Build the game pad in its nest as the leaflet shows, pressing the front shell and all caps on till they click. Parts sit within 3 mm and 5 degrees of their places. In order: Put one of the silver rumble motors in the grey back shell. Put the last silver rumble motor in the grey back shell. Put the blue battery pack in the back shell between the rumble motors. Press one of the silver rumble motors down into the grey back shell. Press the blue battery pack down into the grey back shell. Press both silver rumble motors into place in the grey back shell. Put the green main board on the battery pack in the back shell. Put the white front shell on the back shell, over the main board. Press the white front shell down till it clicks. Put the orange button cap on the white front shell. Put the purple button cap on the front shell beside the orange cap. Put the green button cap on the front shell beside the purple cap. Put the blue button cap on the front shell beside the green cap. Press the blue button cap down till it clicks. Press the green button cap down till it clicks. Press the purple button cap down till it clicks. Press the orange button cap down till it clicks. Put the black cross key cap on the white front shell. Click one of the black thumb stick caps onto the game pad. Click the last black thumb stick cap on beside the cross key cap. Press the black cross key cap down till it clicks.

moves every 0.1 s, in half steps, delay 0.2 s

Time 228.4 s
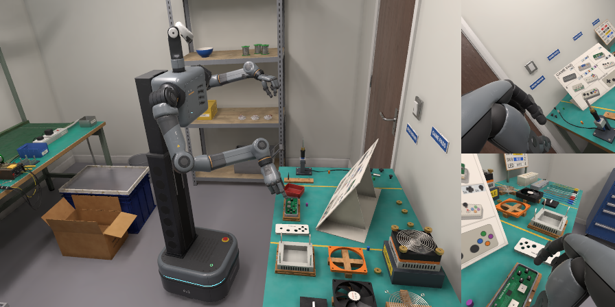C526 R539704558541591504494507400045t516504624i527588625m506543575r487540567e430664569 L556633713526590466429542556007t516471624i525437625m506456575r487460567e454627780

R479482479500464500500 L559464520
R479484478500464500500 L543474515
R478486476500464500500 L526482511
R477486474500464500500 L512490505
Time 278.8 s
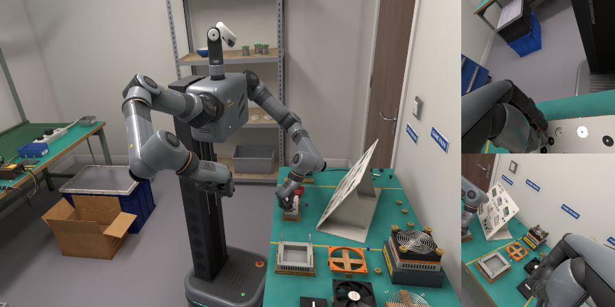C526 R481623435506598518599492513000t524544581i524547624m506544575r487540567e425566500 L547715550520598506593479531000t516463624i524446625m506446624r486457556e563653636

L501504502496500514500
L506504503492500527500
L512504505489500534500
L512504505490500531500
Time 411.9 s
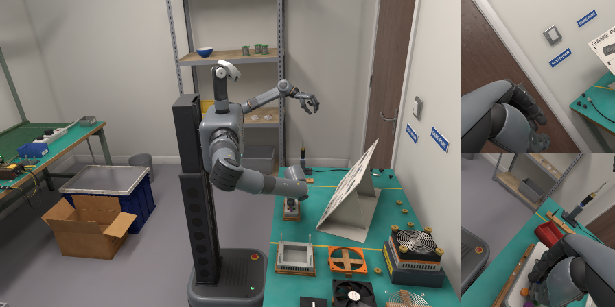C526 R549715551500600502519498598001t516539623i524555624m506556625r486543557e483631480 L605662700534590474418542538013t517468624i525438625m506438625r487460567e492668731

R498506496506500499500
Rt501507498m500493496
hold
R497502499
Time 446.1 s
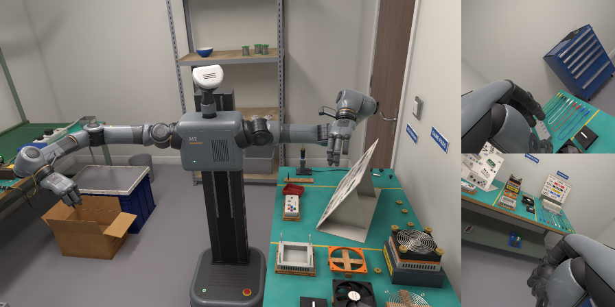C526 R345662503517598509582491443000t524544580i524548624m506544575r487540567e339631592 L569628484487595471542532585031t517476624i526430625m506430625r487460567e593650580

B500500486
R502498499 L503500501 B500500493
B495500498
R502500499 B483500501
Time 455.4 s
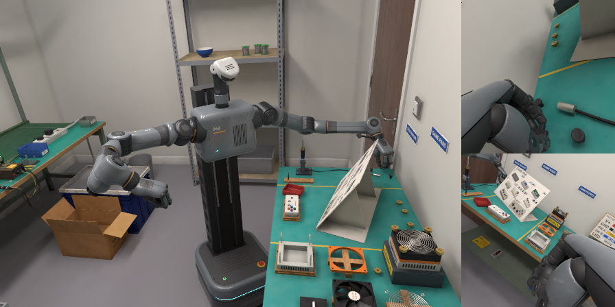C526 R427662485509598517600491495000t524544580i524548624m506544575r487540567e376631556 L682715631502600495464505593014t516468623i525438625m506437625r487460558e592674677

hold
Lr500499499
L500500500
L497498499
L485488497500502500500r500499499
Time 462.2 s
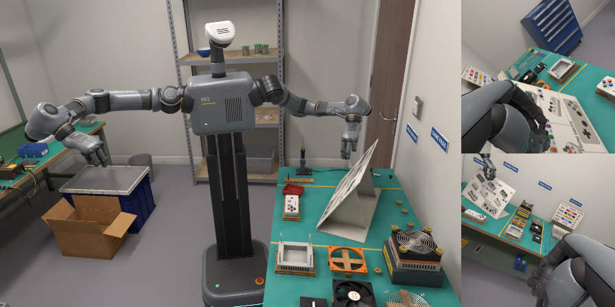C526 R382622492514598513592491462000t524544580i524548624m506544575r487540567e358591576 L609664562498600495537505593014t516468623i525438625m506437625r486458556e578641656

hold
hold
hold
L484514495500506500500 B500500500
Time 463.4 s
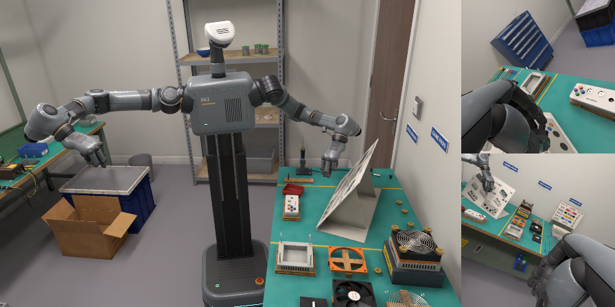C526 R382622492515598513592491462000t524544580i524548624m506544575r487540567e358591576 L583688557496600496570505571014t516468623i525438625m506437625r486458556e574646654

L426568486498536501500e494526473
L431562486498530501500
L439554488500524500500
L454540491500516500500
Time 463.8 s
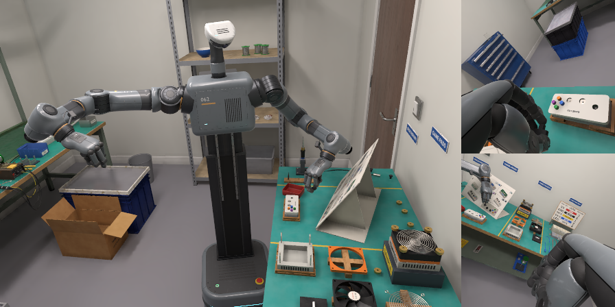C526 R382622492515598513592491462000t524544580i524548624m506544575r487540567e358591576 L568702554496600497585505552014t516468623i525438625m506437625r486458556e573651649

L469526494500508500500
L485514497
hold
hold
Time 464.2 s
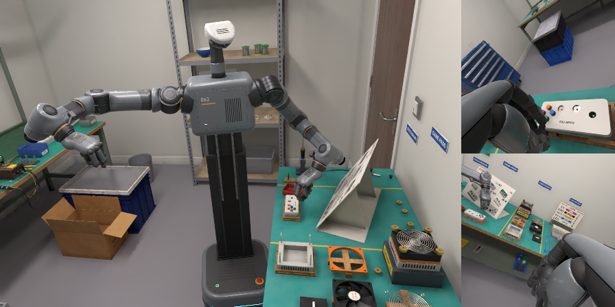C526 R382622492515598513592491462000t524544580i524548624m506544575r487540567e358591576 L562707552496600498588505547014t516468623i525438625m506437625r486458556e573653646

hold
L491500516502500495500
L481502536506500490500
L473504547509500484500
L471506550510498481500
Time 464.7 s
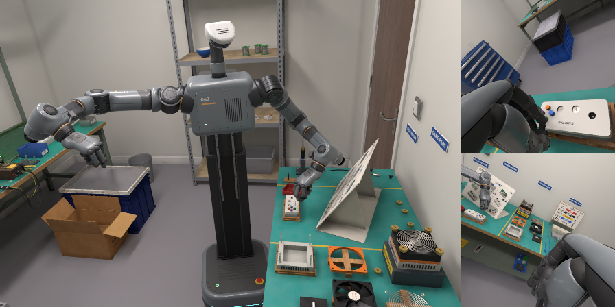C526 R382622491515598513592491462000t524544580i524548624m506544575r487540567e358591576 L561708556499600500588501548014t516468623i525438625m506437625r486458556e572652649

L472506552510498481500
L472508549509500484500e484478534
L480510534508500486500
L487512518508500489500
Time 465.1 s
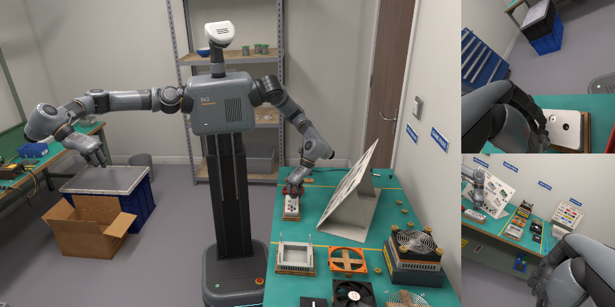C526 R382622492515598513592491462000t524544580i524548624m506544575r487540567e358591576 L556709566512599506587487548014t516468623i525438625m506437625r486458556e570646658

L494514506506500490500
L497514499505500493500
L499508498
hold
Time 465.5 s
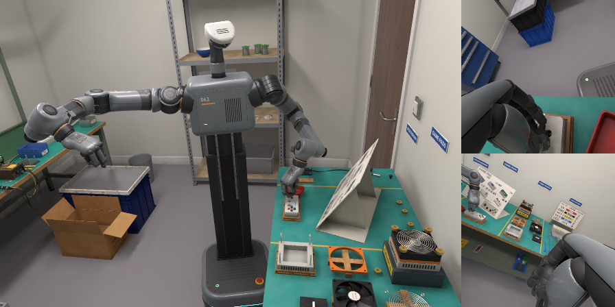C526 R382622492515598513592491462000t524544580i524548624m506544575r487540567e358591576 L554712570520597511585477547014t516468623i525438625m506437625r486458556e570646658

hold
L499504503
L499508503
L499508503
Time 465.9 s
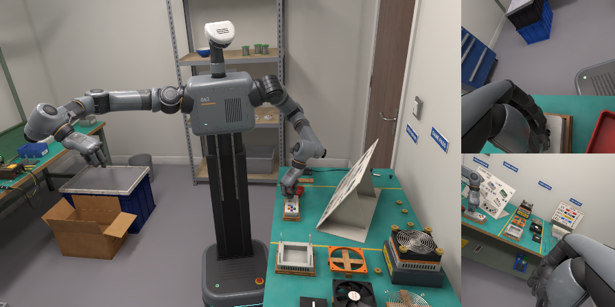C526 R382622492515598513592491462000t524544580i524548624m506544575r487540567e358591576 L553713570521597512585476547014t516468623i525438625m506437625r486458556e570646657

L500506500
L500504500
hold
hold
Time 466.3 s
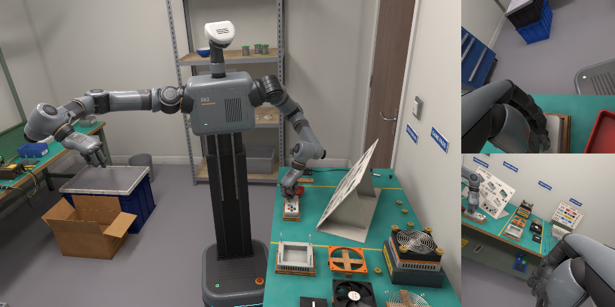C526 R382622492515598513592491462000t524544580i524548624m506544575r487540567e358591576 L553714570521597512585476547014t516468623i525438625m506437625r486458556e569647657

L500502500
L500504500
hold
hold
L500502500
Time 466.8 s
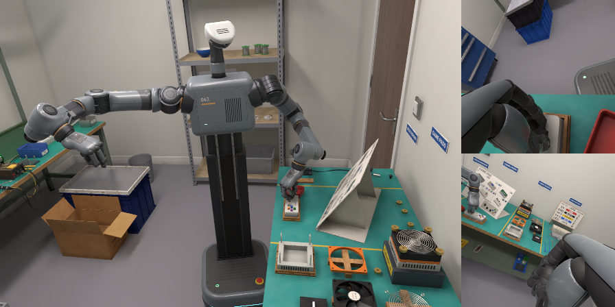C526 R382622492515598513592491462000t524544580i524548624m506544575r487540567e358591576 L553714570521597512585476547014t516469623i525439625m506438624r486458556e569647657

L500504500
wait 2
L500502500
L499502498
L495502496
L494502497499500503500
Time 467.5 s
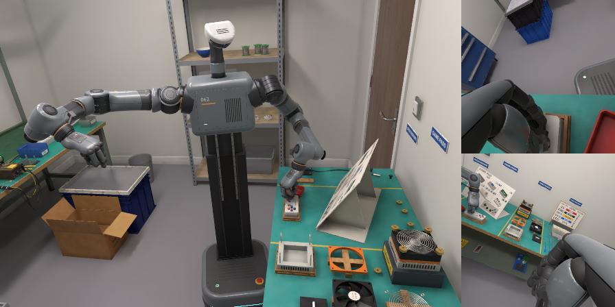C526 R382622492515598513592491462000t524544580i524548624m506544575r487540567e358591576 L553715570521597512585476547014t516469623i525439625m506438624r486458556e569647657

L500502500493500513500
L507502505486500524500
L511502508482500530500
L511502508484500529500
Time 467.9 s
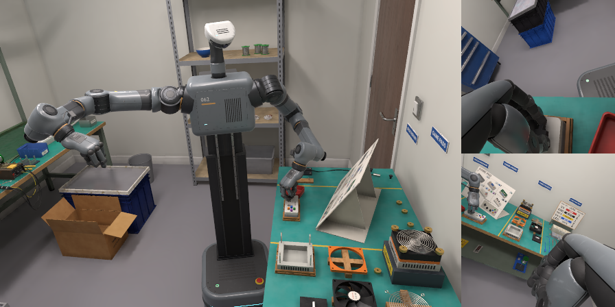C526 R382622492515598513592491462000t524544580i524548624m506544575r487540567e358591576 L552715569512599507587486548014t516469623i525439625m506438624r486457556e568646659

L509502504488500520500
L508502502492500511500
hold
hold
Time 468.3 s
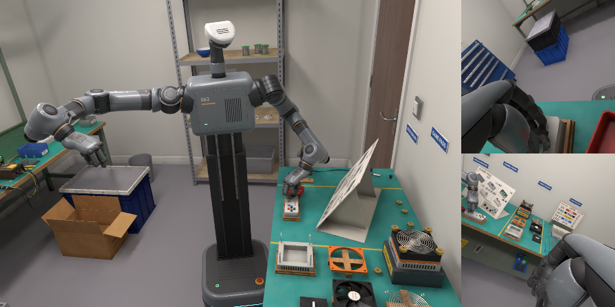C526 R382622492515598513592491462000t524544580i524548624m506544575r487540567e358591576 L554715570495600497588505548014t516469623i525439625m506438624r486458556e564646661

hold
hold
Lt501494499i500504499m500503499
Lt500501500i500501500m500501500
Li500499500m500499500
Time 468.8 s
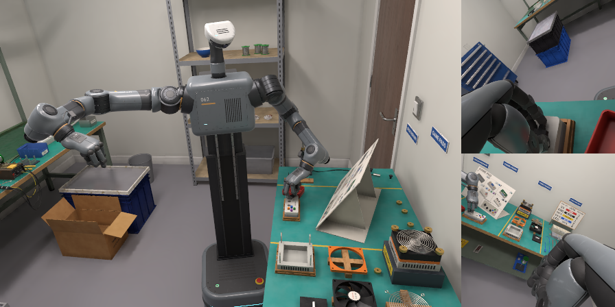C526 R382622492515598513592491462000t524544580i524548624m506544575r487540567e358591576 L554715570496600497588505548014t516469623i525439625m506438624r486458556e564646661

Lt500501500i500498500m500498500
Lt500502500i500498500m500498500
Lt500503500i500497500m500497500
Lt500508500i501492499m500494499r500501504
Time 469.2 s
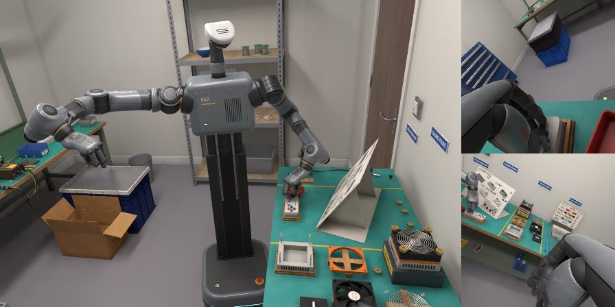C526 R382622492515598513592491462000t524544580i524548624m506544575r487540567e358591576 L554715570496600497588505548018t516470623i525437625m506436625r486458556e564646661

Lt500508500i501494499r500501505
Lt501508500i500496500m500497500r500501505
Lt501506500r500501506
Lr500501505
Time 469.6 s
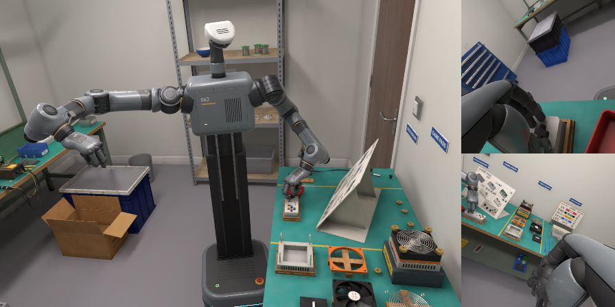C526 R382622492515598513592491462000t524544580i524548624m506544575r487540567e358591576 L554715570496600498588505548029t516476623i526430624m506430624r487459560e564646661

Lt500503501i500501500r500501504
Lr500500502
hold
L500494500t500501501r500500501
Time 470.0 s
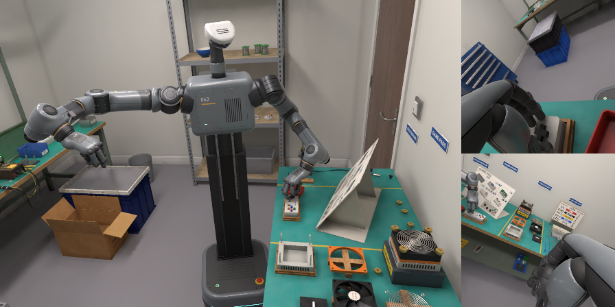C526 R382622492515598513592491462000t524544580i524548624m506544575r487540567e358591576 L554715570496600498588505548032t517479623i526430625m506430625r487460566e564646661

L501480502
L504466498t500497500
L506456490
L508458486t500497499
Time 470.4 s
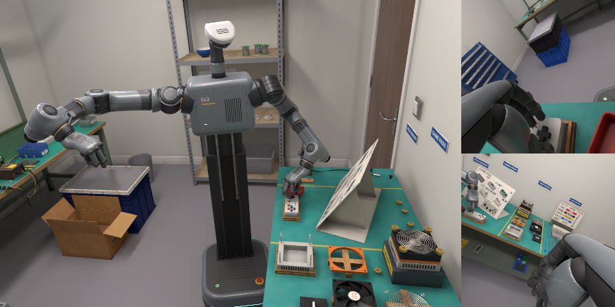C526 R382622492515598513592491462000t524544580i524548624m506544575r487540567e358591576 L554711570496600498588505548033t517479624i526430625m506430625r487460567e565645662

L508468486
L505482488t500499500
L503492494
hold
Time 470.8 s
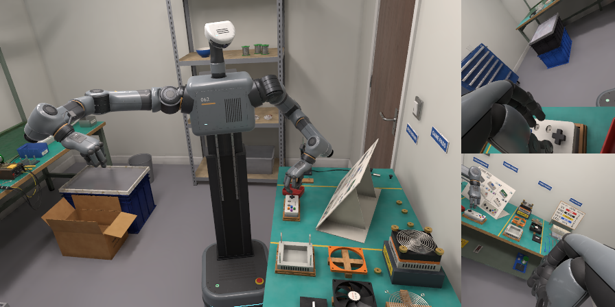C526 R382622492515598513592491462000t524544580i524548624m506544575r487540567e358591576 L556704567496600498588505548030t517476623i526430625m506430625r487460567e568644661

hold
hold
L508482493502498504500
L518462488501494506500
L531444481499488507500
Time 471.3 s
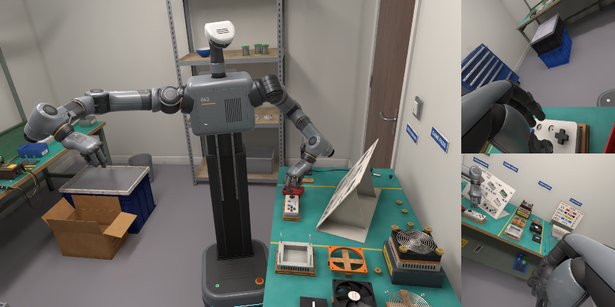C526 R382622492515598513592491462000t524544580i524548624m506544575r487540567e358591576 L556704567495600498587505548030t517476624i526430625m506430625r487460567e569644660

L543434479499480507500e507500496
L551434481496474505500e496500502
L553442484494468501500
L553454489493464499500
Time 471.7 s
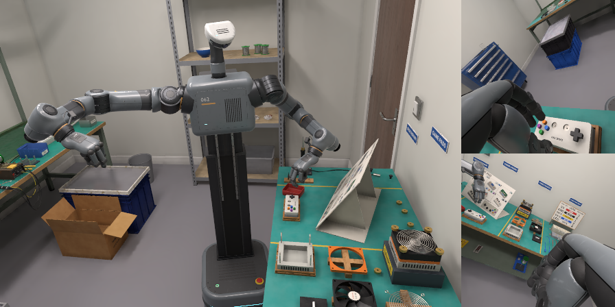C526 R382622492515598513592491462000t524544580i524548624m506544575r487540567e358591576 L563691563491599496581510558030t517476624i526430625m506430625r487460567e570644660

L550464491492464498500
L549470494493466495500
L547474495493466492500
L545478495493464492500
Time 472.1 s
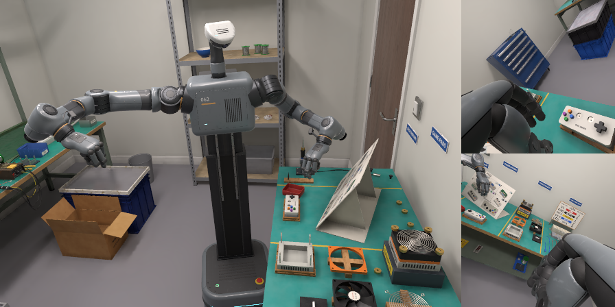C526 R382622492515598513592491462000t524544580i524548624m506544575r487540567e358591576 L574681560493599489564513576030t517476624i526430625m506430625r487460567e566643663

L546480497493464492500
L548480501495466491500
L550482504497466490500
L555484509498464492500
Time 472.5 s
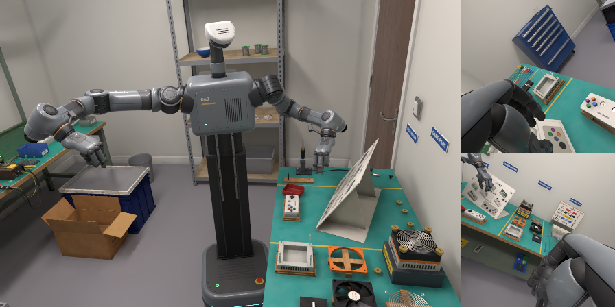C526 R382622492515598513592491462000t524544580i524548624m506544575r487540567e358591576 L585677559502599484543514589030t517476624i526430625m506430625r487460567e562642666

L557486512498466492500e481504506
L553488514499470494500e477516496
L547490515500474496500e476524490
L537492514501480497500e484516493
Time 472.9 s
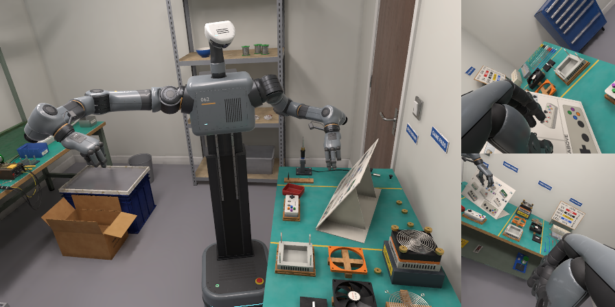C526 R382622492515598513592491462000t524544580i524548624m506544575r487540567e358591576 L598673562513598484518513598030t517476624i526430625m506430625r487460567e558643667

L526494511500486500500
hold
L504500503
hold
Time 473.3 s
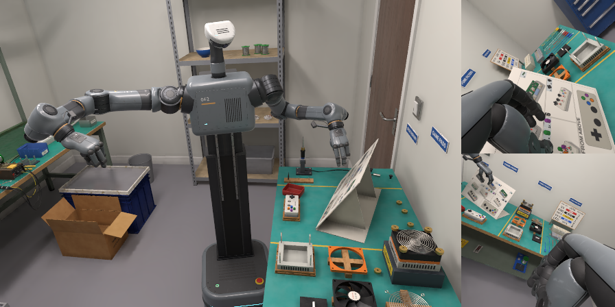C526 R382622492515598513592491462000t524544580i524548624m506544575r487540567e358591576 L604672564515598486507513599030t517476624i526430625m506430625r487460567e556645666

L500500500
B499500501
B492500511
B481500525
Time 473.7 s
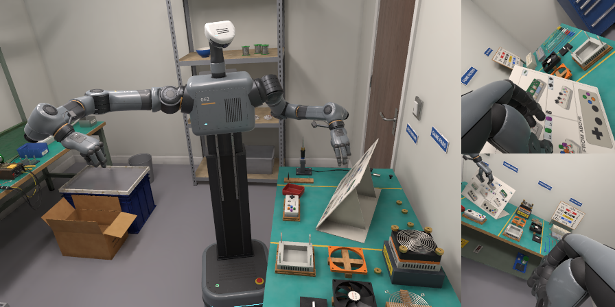C526 R382622492515598513592491462000t524544580i524548624m506544575r487540567e358591576 L604672564515598486507513599030t517476624i526430625m506430625r487460567e555645666

R503498505 B473499536
L502498512 B476499533
B487500516
R497502495 L499500494
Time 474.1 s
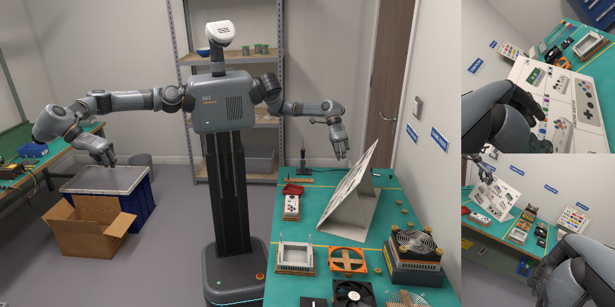C526 R393622493513598514595491470000t524544580i524548624m506544575r487540567e361591575 L608671585516598487498514599030t517476624i526430625m506430625r487460567e551645682

hold
hold
L500500500
R502492512
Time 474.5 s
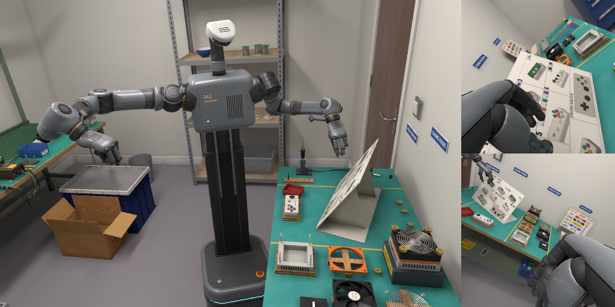C526 R393623492513598515595491470000t524544580i524548624m506544575r487540567e361591576 L607672583516598487498513599030t517476624i526430625m506430625r487460567e550645682

hold
hold
hold
hold
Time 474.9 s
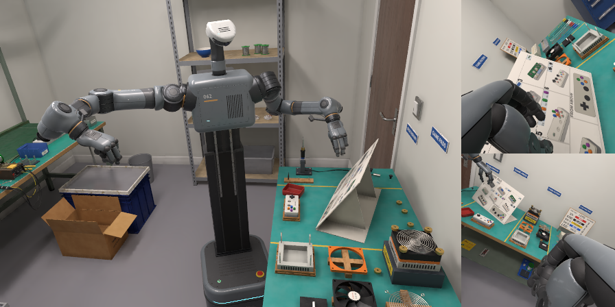C526 R393622494513598514595491470000t524544580i524548624m506544575r487540567e361591576 L608672585516598487498514599030t517476624i526430625m506430625r487460567e551645682

L508490507500492500500
L521480521499484498500
L537480534494478494500e474504503
L552486544494472489500e455526488
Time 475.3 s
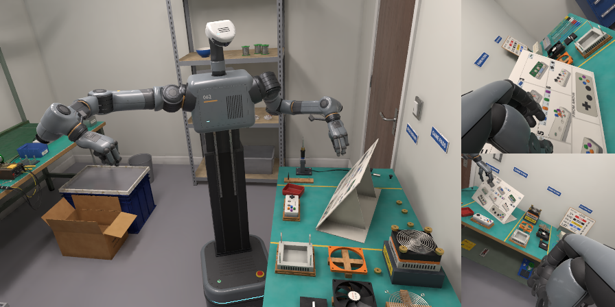C526 R393622494513598514595491470000t524544580i524548624m506544575r487540567e361591576 L611669587518598488491514599030t517476624i526430625m506430625r487460567e550644683

L562494555494468485500e448528485
L570500560492468482500
L578506567493468483500
L582510569496466489500
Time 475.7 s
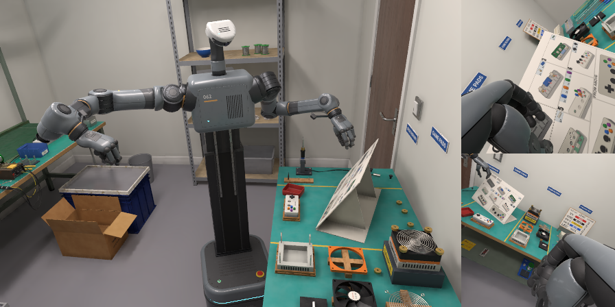C526 R393622493513598514595491470000t524544580i524548624m506544575r487540567e361591576 L623668597530595487473521594030t517476624i526430625m506430625r487460567e540649681

L581514567500464496500
L579516561500462504500
L575514557500464512500
L568514554500466516500
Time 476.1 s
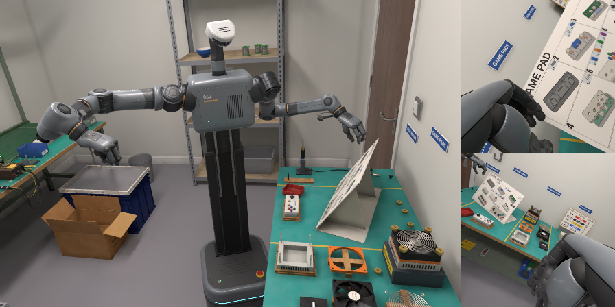C526 R393622494513598514595491470000t524544580i524548624m506544575r487540567e361591576 L640670612535593494451524584030t517476624i526430625m506430625r487460567e541650680

L564518549499468519500
L560524547498470522500
L559544545496470523500
L555564543494472522500
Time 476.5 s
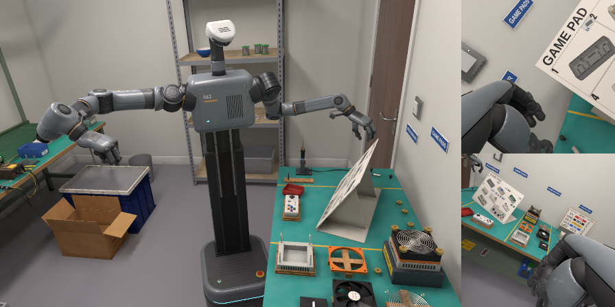C526 R393622494513598514595491470000t524544580i524548624m506544575r487540567e361591576 L654674623522598500429516569030t517476624i526430625m506430625r487460567e551650678

L547586536494476519500
L537598530496482514500
L526606522498486508500
L518608515498490505500
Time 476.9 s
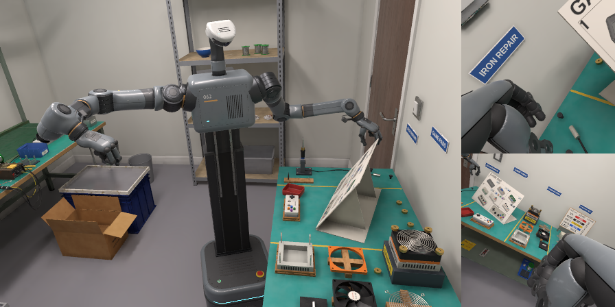C526 R393622494513598514595491470000t524544580i524548624m506544575r487540567e361591576 L664691631508600498417507555030t517476624i526430625m506430625r487460567e558652673

L509602509499494503500
L505588504500496500500
L504566503500496500500
L503542501
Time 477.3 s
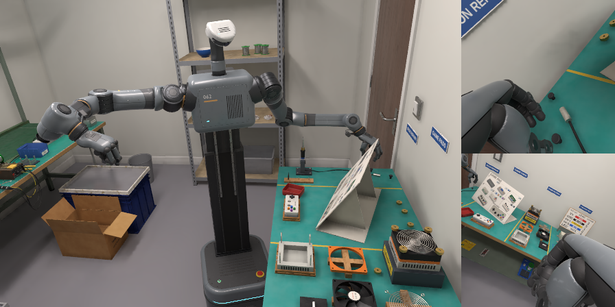C526 R393622494513598514595491470000t524544580i524548624m506544575r487540567e361591576 L667714633504600497413505549030t517476624i526430625m506430625r487460567e560657666

L500520500
hold
hold
hold
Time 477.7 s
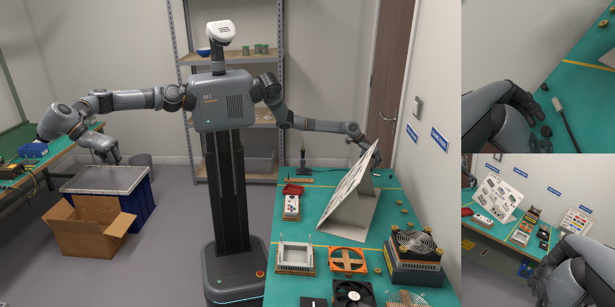C526 R393622494513598514595491470000t524544580i524548624m506544575r487540567e361591576 L667718633505600497413505549030t517476624i526430625m506430625r487460567e560658664

L507512496
L512524493
L510528492
L505526497
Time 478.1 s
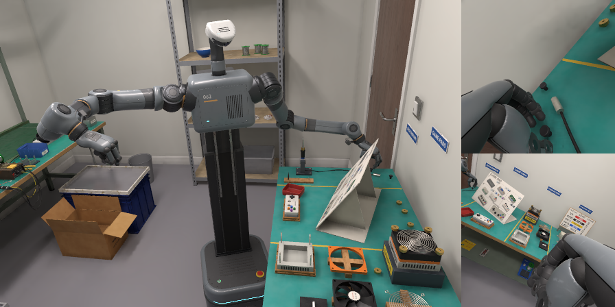C526 R393622494513598514595491470000t524544580i524548624m506544575r487540567e361591576 L669721633505600497413505549030t517476624i526430625m506430625r487460567e562659663

L502522499
L500514500
L498508501
hold
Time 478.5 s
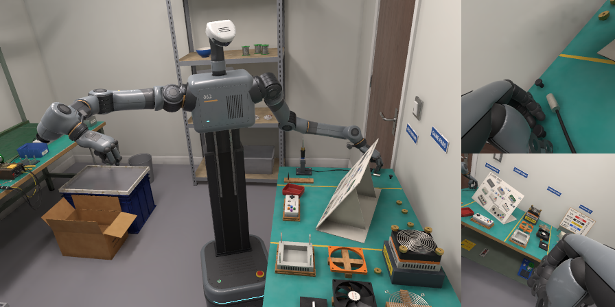C526 R393622494514598514595491470000t524544580i524548624m506544575r487540567e361591576 L669724632505600497413505549029t517476624i526430625m506430625r487460567e563659661

Lt500501500
hold
Lt500497500i500504500m500503500
L499498503t500495500i499506500m500505500
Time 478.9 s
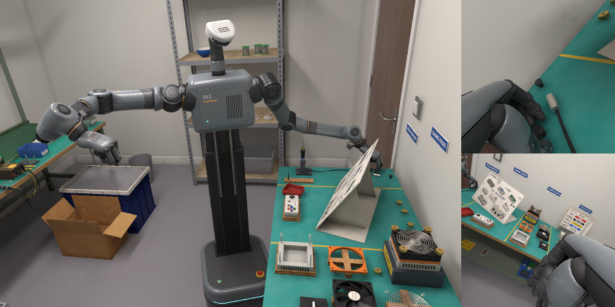C526 R393622494513598514595491470000t524544580i524548624m506544575r487540567e361591576 L669724632505600497413505549030t517476624i526430625m506430625r487460567e563659660

L499488503i499506500m500505500
L503486501t500495500i499506500m500505500
Lt500496500i499506500m500505500
Lt500496500i499506500m500505500
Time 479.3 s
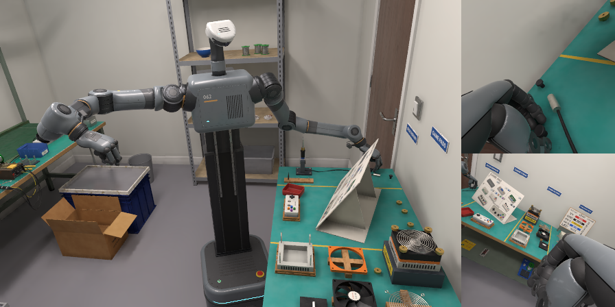C526 R393622494513598514595491470000t524544580i524548624m506544575r487540567e361591576 L669723633504600498413505549019t517471624i525437625m506435625r487460567e563659662

Lt500496500i499507500m500505500
Lt500501500i500502499m500505500
Lm500505500
Lm500505500
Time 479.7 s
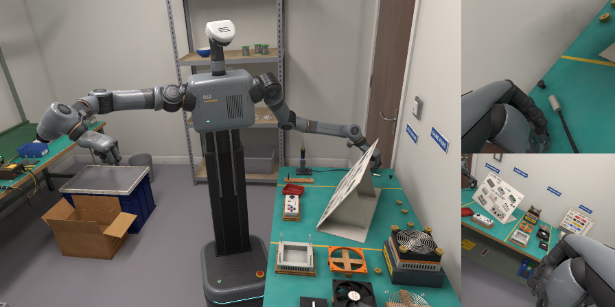C526 R393622493513598514595491470000t524544580i524548624m506544575r487540567e361591576 L669723633505600498413505549011t517469624i524442626m506441625r487460567e563659662

Lt500495499i500503499m500500499
Lt501490498i500505499m500501499r500500498
Lr500500497
Lm500503499
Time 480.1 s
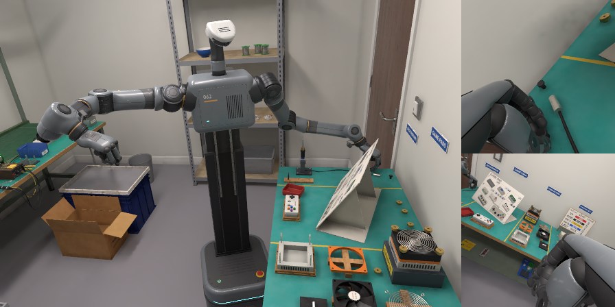C526 R393622494513598514595491470000t524544580i524548624m506544575r487540567e361591576 L669723633505600498413505549010t517469624i524443624m506443625r487460566e563659662

L500498500i500505499m500504498r500500497
L500482500r500500497
L500464500m500503498r500500497
L500458500
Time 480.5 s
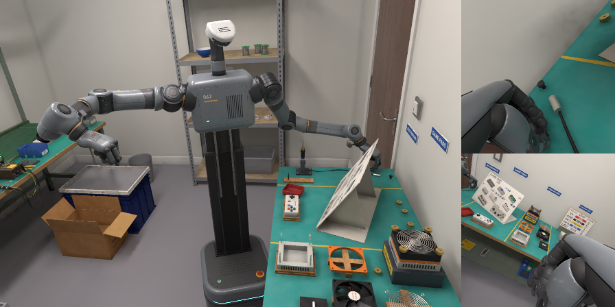C526 R393622494513598514595491470000t524544580i524548624m506544575r487540567e361591576 L669720632505600497413505549009t517469624i524443625m506443624r487460562e563659662

L499464503t501492498r500500497
L500478500
hold
Lr500499498
